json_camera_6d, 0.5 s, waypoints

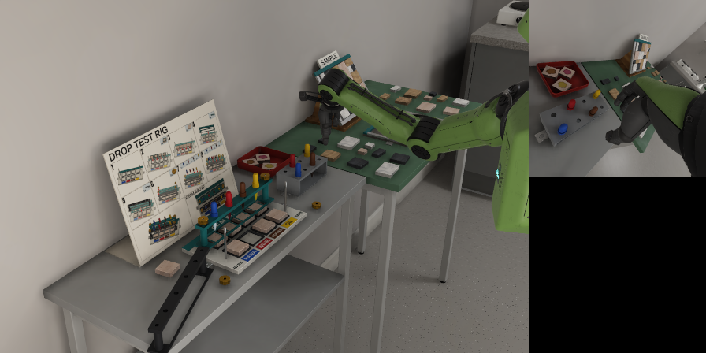R 177 -120 1939, 0 88 47, 10 -47 88, 55, tips 15 12 124, 24 82 126, 6 82 125, -10 40 66. Base. Camera 972, 0 -88 -47
{"arm": {"position": [0.177, -0.120, 1.939], "rotation": [-0.995, -0.047, 0.089, 0.100, -0.471, 0.877], "gripper": 0.055, "thumb": [0.015, 0.012, 0.124], "index": [0.024, 0.082, 0.126], "middle": [0.006, 0.082, 0.125], "ring": [-0.010, 0.040, 0.066]}, "base": [0.000, 0.000, 0.000]}

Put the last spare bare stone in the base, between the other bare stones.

{"arm": {"position": [0.175, -0.119, 1.940], "rotation": [-0.995, -0.048, 0.087, 0.099, -0.468, 0.878], "gripper": 0.055, "thumb": [0.015, 0.012, 0.124], "index": [0.024, 0.082, 0.126], "middle": [0.006, 0.082, 0.125], "ring": [-0.010, 0.041, 0.066]}, "base": [-0.002, 0.000, 0.055]}
